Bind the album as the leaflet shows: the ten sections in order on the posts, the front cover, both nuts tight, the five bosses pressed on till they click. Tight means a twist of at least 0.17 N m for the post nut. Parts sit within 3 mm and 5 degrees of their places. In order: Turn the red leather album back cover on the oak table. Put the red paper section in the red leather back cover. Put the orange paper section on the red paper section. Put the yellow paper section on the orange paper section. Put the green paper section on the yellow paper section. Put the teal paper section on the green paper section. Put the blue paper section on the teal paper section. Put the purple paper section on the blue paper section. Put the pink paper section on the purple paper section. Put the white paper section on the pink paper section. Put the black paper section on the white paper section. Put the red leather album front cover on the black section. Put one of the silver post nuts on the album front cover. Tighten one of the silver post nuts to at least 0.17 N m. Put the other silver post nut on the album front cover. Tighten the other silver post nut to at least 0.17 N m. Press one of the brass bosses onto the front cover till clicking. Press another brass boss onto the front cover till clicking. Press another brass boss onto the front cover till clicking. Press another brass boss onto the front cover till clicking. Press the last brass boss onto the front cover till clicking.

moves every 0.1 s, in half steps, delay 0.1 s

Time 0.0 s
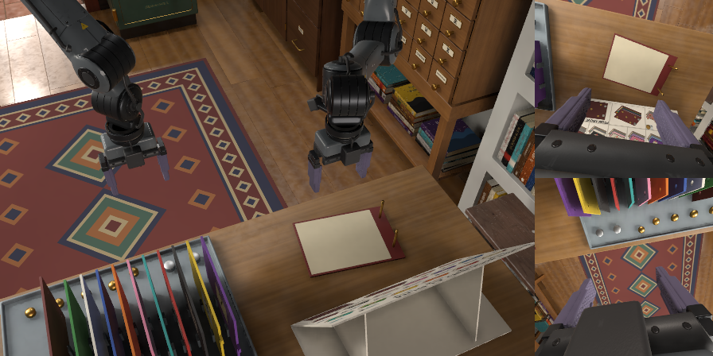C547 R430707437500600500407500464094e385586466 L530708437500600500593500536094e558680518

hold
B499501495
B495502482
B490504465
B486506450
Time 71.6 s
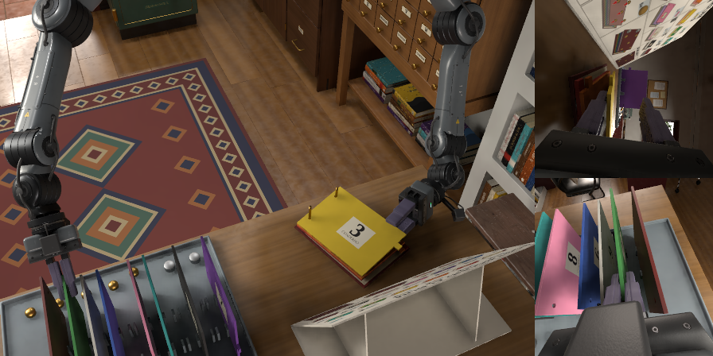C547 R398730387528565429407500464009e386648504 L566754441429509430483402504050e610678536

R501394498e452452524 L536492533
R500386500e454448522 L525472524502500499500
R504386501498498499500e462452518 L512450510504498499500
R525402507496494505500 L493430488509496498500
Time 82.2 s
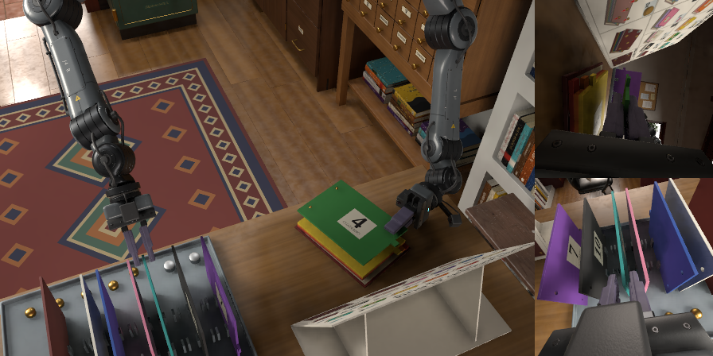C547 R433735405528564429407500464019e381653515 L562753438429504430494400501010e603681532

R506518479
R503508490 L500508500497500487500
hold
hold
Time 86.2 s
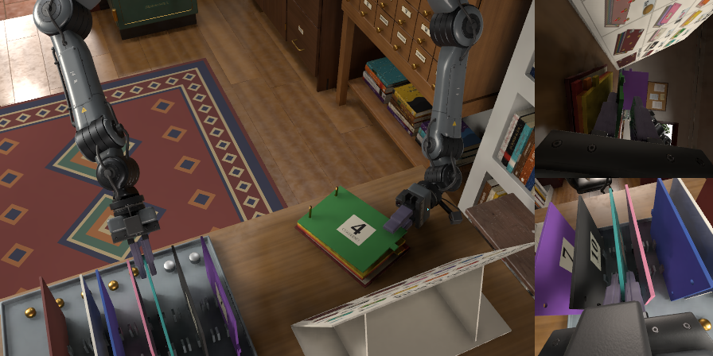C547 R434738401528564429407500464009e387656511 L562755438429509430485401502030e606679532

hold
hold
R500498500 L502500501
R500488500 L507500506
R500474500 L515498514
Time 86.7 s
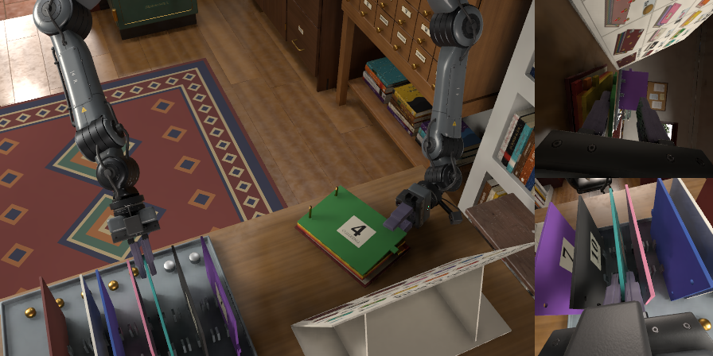C547 R434738401528564429407500464009e387656511 L563755438429509430486401502041e606679532

R501452498 L526498526
R501432498 L534500533
R500414500 L539498538
R500402500e465454505 L536490535
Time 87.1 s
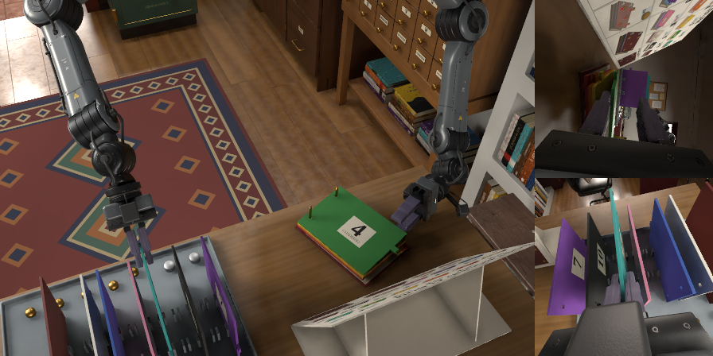C547 R434726401528565429407500464009e383652512 L569754444430509430485401502041e610678536

R501394498e466448503 L526472526
R502392499498498499500 L510450509504498499500
R514400502496494505500 L491430487511496499500
R529414506495490511500 L477420473515496498500
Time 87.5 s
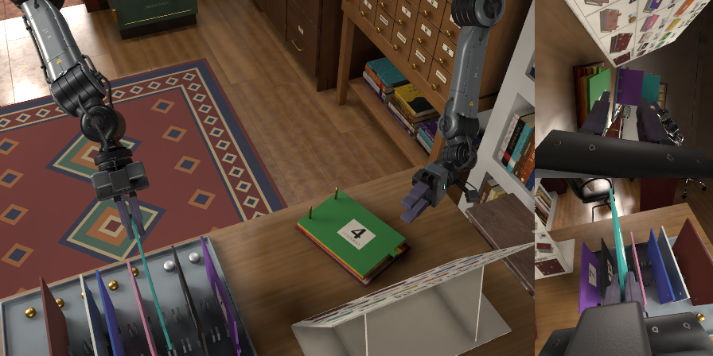C547 R435701402528564429407498462009e375640513 L572744447431512429485401498041e624670544

R555436511490480520500 L467414462518494497500
R578456518488472528500 L463414461518494495500e547440486
R593468524486468534500 L460418458522494496500
R595470523486466536500 L456422450524492494500
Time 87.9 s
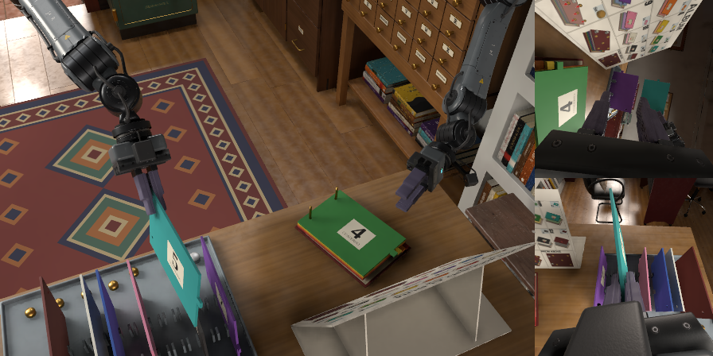C547 R448690405528564429416480449009e375638511 L565728440434523428482403485041e632660543

R595478523486466536500e530502459 L449430444526492495500
R596484521484468535500e535502456 L444434441531492494500
R598494521484468535500 L443434436533490493500
R600502522486466534500 L443434436531490492500
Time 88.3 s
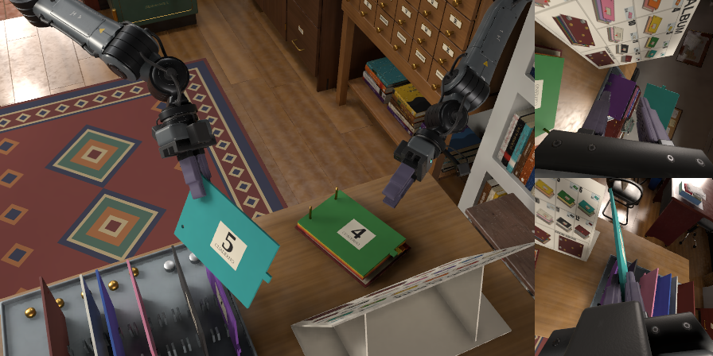C547 R469686410528564429441453434009e382639502 L554712427440541431480409463041e635654535

R597506523486466534500 L442436440531490494500
R592506522487468532500 L443434438533490495500
R572504516489476526500e546500463 L443434438533490493500
R549502510491484516500 L445438443531492492500
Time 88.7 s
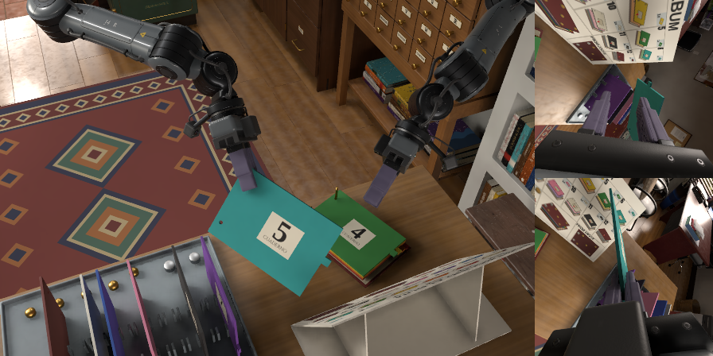C547 R490687415530565430472436429009e394641492 L541698414448559439480422441041e627652517

R523502506496490507500 L456452457524494494500
R507500504 L471470471516494496500
R501500502500500500500 L479496479509496498500
L481518480
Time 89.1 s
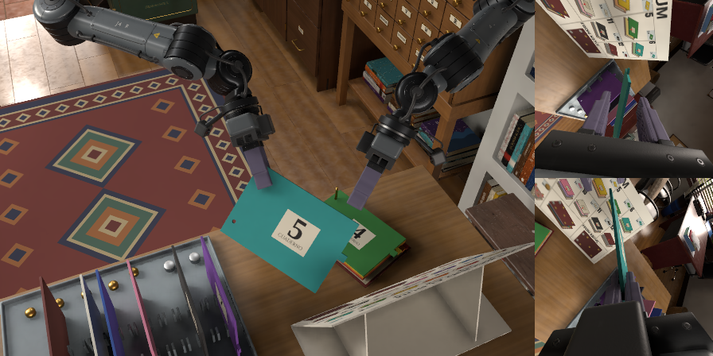C547 R495688416530564430480432429009e398641488 L532689404453570446481433428041e614648497

L474538474
L470546467
L473542470
L483528479
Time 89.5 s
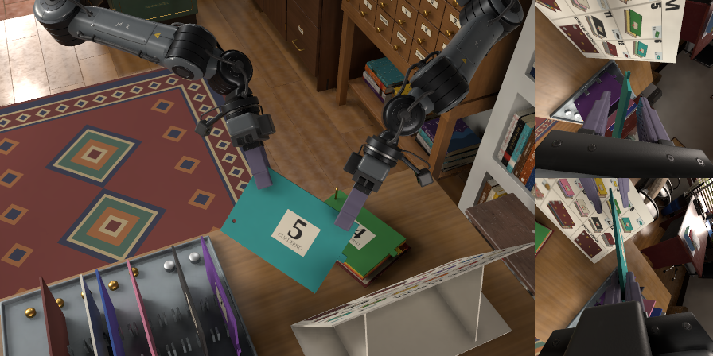C547 R494688416530565430480432429009e398641488 L527697398453571447481433428041e608650494

L493514490
hold
hold
hold
L500500500500500500460
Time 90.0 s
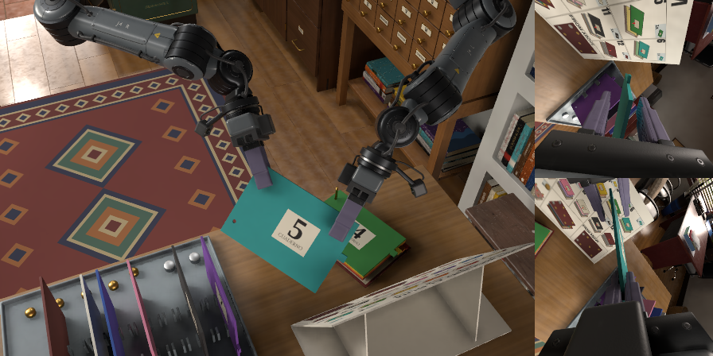C547 R495688416530565430479432429009e398641488 L525700396453571447481433428041e604651493

hold
hold
hold
hold
hold
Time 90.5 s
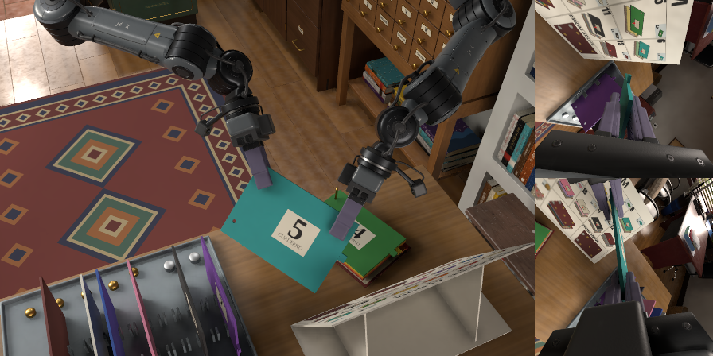C547 R495688416530565430480432429009e398641488 L525700396453571447481433428010e604651493

hold
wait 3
R501498498500500500521
hold
hold
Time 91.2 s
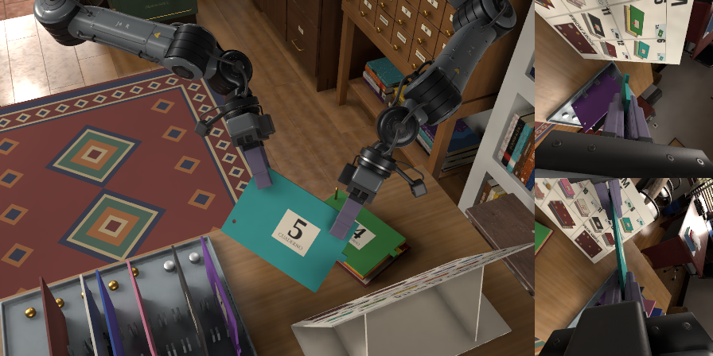C547 R495688416530565430480433429009e398641488 L525700396453571447481433428009e604651493

R500500500498502499500
hold
hold
L500498500500500500500
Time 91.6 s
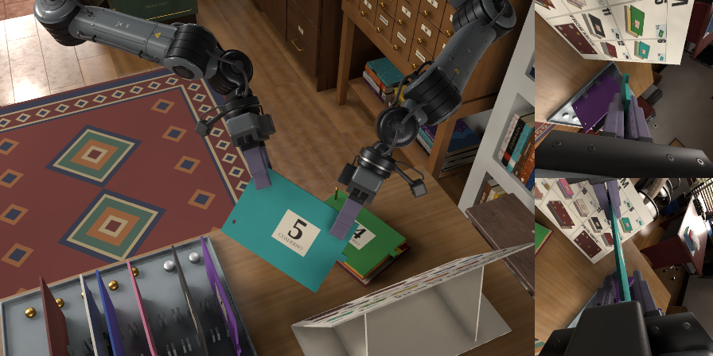C547 R495688416529564429479432429030e399641488 L525700397454571447480433428009e604651493

hold
R496494507
R492482521
R484468535
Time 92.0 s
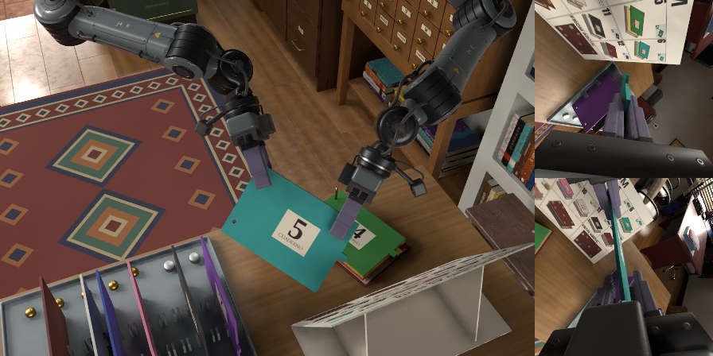C547 R494687417529564429479432430030e397641489 L525700397454571447480433428009e604651493

R478454550
R480454550
R485468537
R492482523 L507504504498502501500
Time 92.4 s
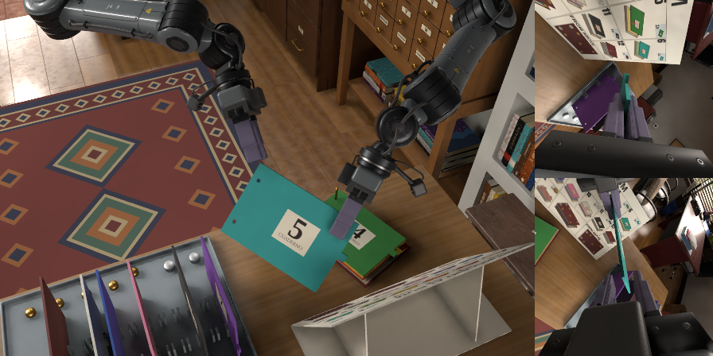C547 R490679426530564429479432430030e393638491 L525700397454571447480433428009e604651493

R495492511502502499500 L517516513491502504500
R498496508 L529532529483504508500
R500498508 L546548544474506511500
R500498508 L556556551469508514500
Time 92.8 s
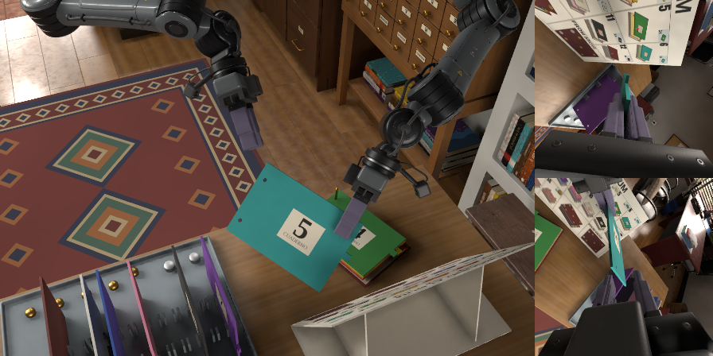C547 R489676430530565430478433429030e392637491 L530705401450564442481426435009e613656504

R500498508502500501500 L559558556467508514500
R498498506 L560558554465508513500
R498498506502502499500e499492496 L560560554465508515500
R498498506 L559560556465508515500
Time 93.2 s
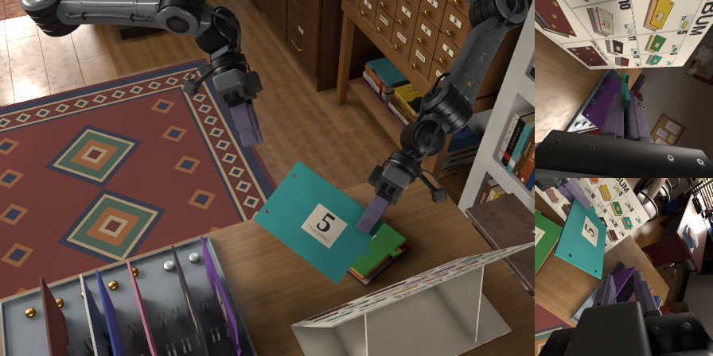C547 R489675431529565430478433429030e393637491 L541716411442546433485413454009e621661519

R498498506 L558560554467508514500
R498500508 L555558549470508512500
R498498506501502498500 L544556542474506511500
R502506509505504497500 L536554535479504509500
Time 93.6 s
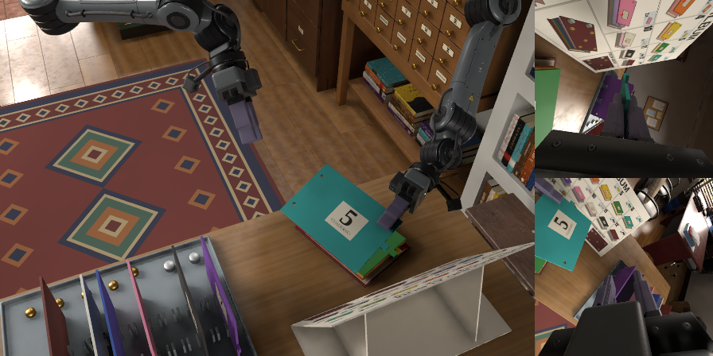C547 R488675433529566431477434428030e392636491 L556731424433519428493402480009e621669532

R508522517510508494500 L529552529481504507500
R515548527518514488500 L528550525483504508500
R523574538526522482500 L526550524486504506500
R530588542533528478500 L523544523488502505500
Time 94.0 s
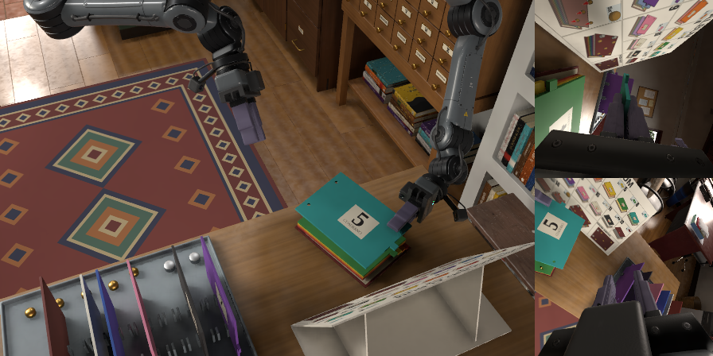C547 R491682437528571435467444424030e396642490 L562742431430505429498400494009e611676532

R533594545536528477500 L518532517490502506500
R531594546534528476500e522548517 L510518509
R529592545534528476500e519546520 L504506501498500501500
R528578539531524480500e515542519
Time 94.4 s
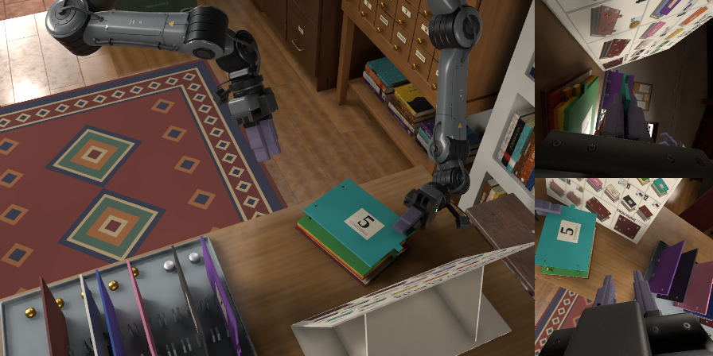C547 R497701446529580447445469423030e401650492 L566748434429500430501400500009e605680530

R521558529523518486500e512530516
R512534518513510491500
L498500499
hold
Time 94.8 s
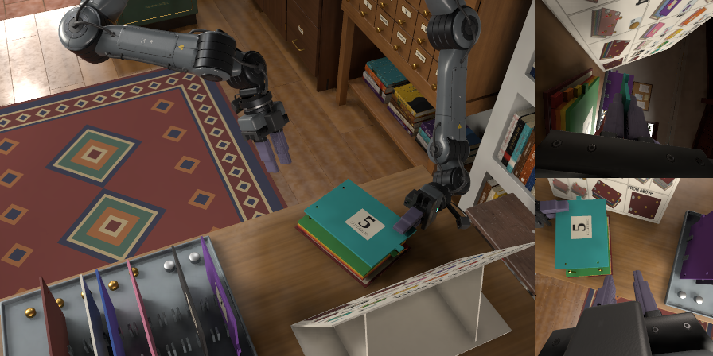C547 R502714453532585458431489428030e404657496 L566748434429499430500400501009e604680530

R500498500500500500500
hold
hold
R480500488499502498489 L494502507
R457502475497506497500 L489504516
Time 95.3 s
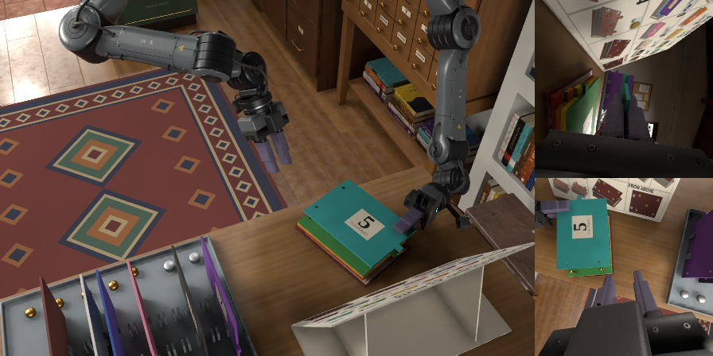C547 R502714453532585458431490428030e404657495 L566749434429499430501400501009e604680530

R427504463495510495500 L486504519
R408502451494512492500 L487502515
R395502444492512492500 L492502508
R394502441492512492500 L495502505
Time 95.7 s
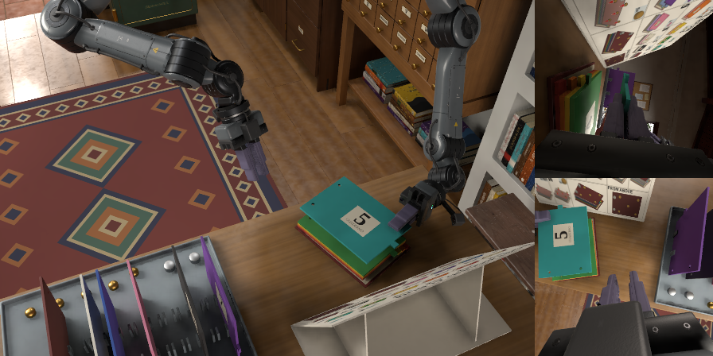C547 R484714443532582452425490434019e387652506 L563749437429499430500400501009e605680533

R394502441493514490500e442462544 L499504502
R396502442493514490500 L500506500500498500500
R393502443492514492500 L498506499
R395504444492514492500 L499508502
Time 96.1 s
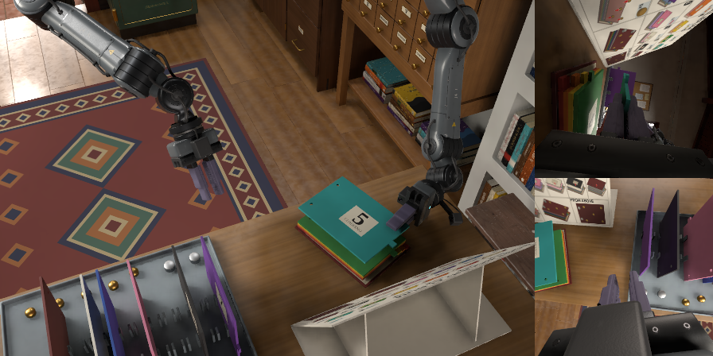C547 R464715432532577445419492441019e378646513 L563750438429499430500400501009e604681533

R399510447494514492500 L502510501
R406514449494512492500 L501510498
R412518452494510492500 L501508498
R415522455494510492500 L500506500
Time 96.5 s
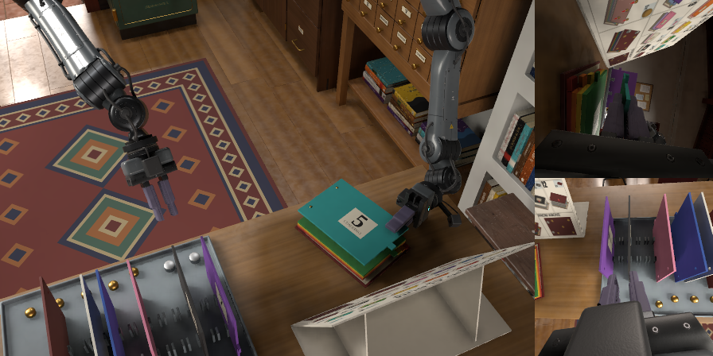C547 R442717420531572438413495450019e373643519 L563753438429499429500400501009e601682532

R417522456493512494500e498498501
R417524456493512494500
R417522454493512494500
R423522458495510495500
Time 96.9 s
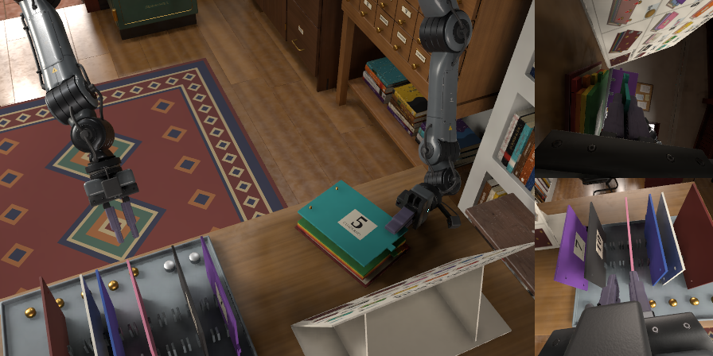C547 R421723409529567432409498459019e373643519 L563753438429499429500400501009e600682531

R439518466495508495500
R456512477497506497500
R480506490
hold
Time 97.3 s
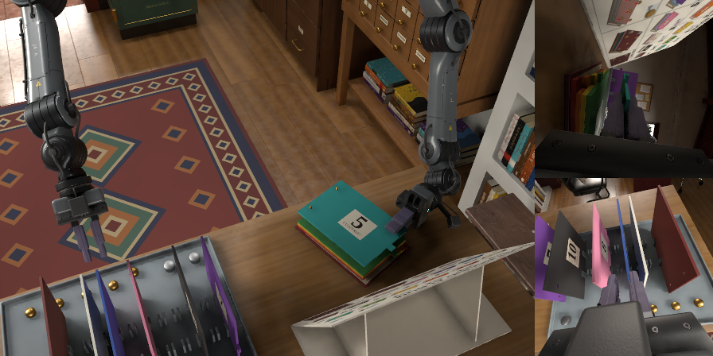C547 R409726403528564429407500463019e375645518 L563753438429499429500400501009e600682531

R500500500
hold
R500502500
R501508498 L500500500500500500500
R504516495 L500500500501500496500
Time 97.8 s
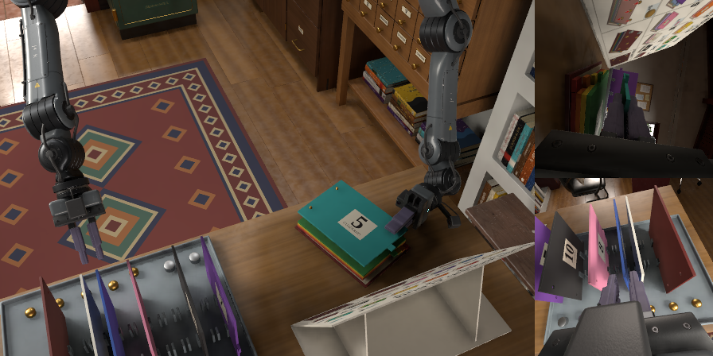C547 R408726402528564429407499464019e375645518 L563753438429499429500400501009e600682531

R506526485 L500502500500500492500
R511534476 L502504501501500490500
R513536468 L501504498501500490500
R514536464 L500504500501500490500
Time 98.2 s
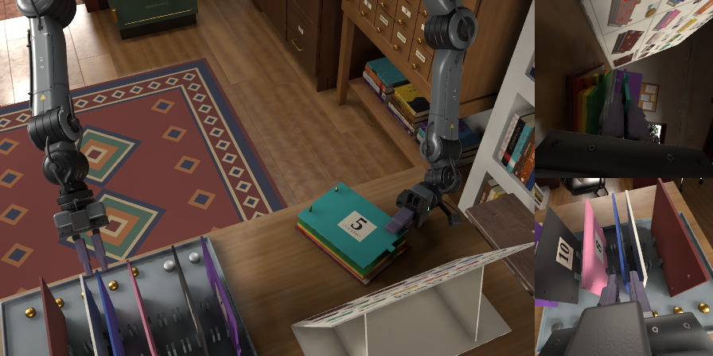C547 R410733399528564429407500463019e379649514 L563754438429504429494400500009e603681532

R513528468 L500502500500500492500
R508518477 L500502500502500494500
R503508490
hold
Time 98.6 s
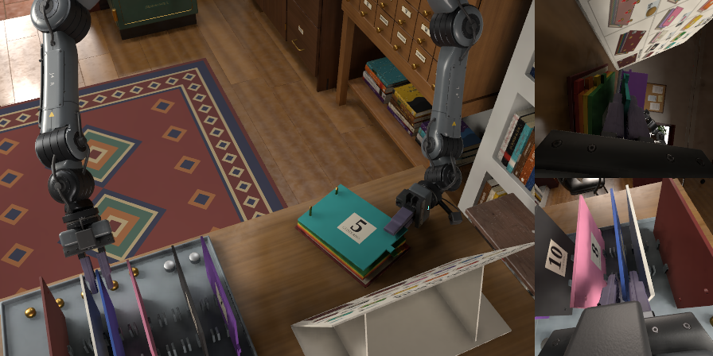C547 R412738393528564429407500463019e387654508 L563755438430509429488401499009e606680533

hold
R500500500
R501500498501500498481 L500500500500500500520
hold
hold
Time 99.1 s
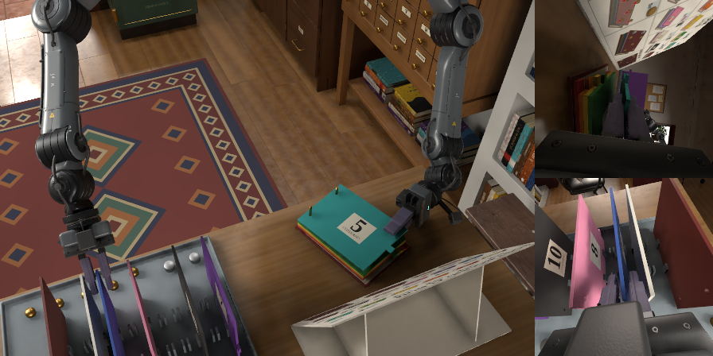C547 R412738393528564429407500463019e388654507 L563755438430509429488401499009e606680532

hold
hold
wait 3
R500498500 L502500501
R500488500 L509500507
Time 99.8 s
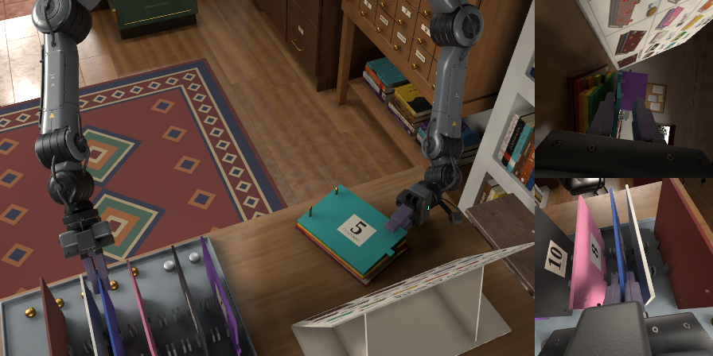C547 R413738392528564429407500463009e388654507 L563755438430509429488401499029e606680532

R500472500 L517500515
R500450500 L526498526
R500430500e463462513 L532498534
R498410499e459452513 L537498537
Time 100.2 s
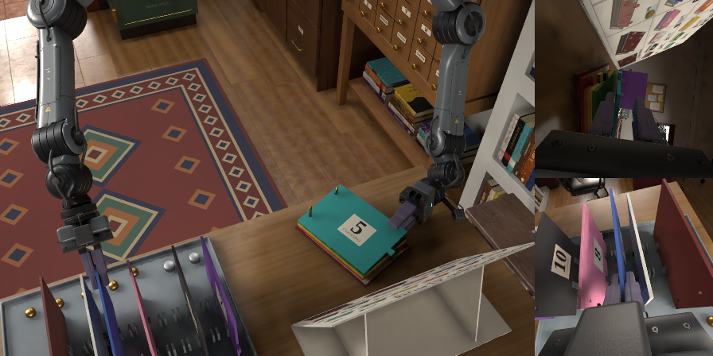C547 R413730393528565429407500464009e382649509 L567755442430509429488401499029e610678537

R499396498e462454516 L534490534
R501386498e465450515 L523468521
R506388500e470452512 L509448507504498499500
R522400504496494505500e476460510 L490430485509496498500
